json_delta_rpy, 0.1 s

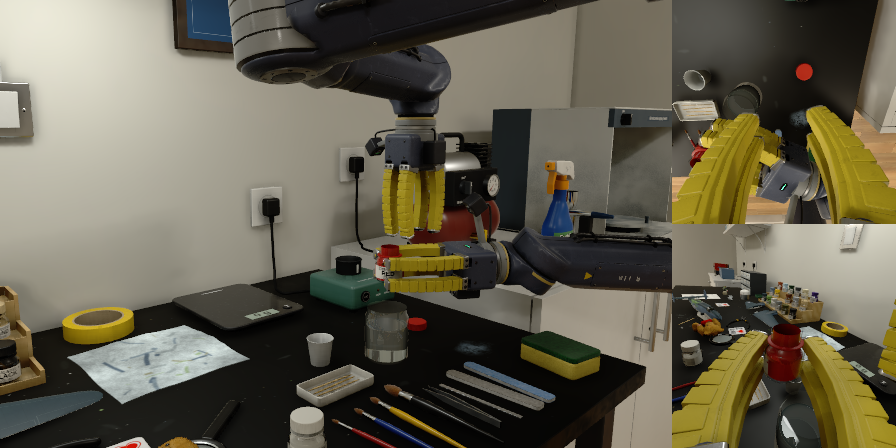R 476 349 898, 21 98 0, 98 -21 0, 34. L 555 250 932, -1 0 -100, 35 -94 0, 49. Camera -200 731 1104, 90 -41 -18, -41 -91 0

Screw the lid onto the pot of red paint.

{"right": {"grip": 0.00}, "left": {"position": {"x": 6.2, "y": -6.5, "z": -20.3}, "rotation": {"roll": 0.4, "pitch": -0.2, "yaw": 5.1}}}
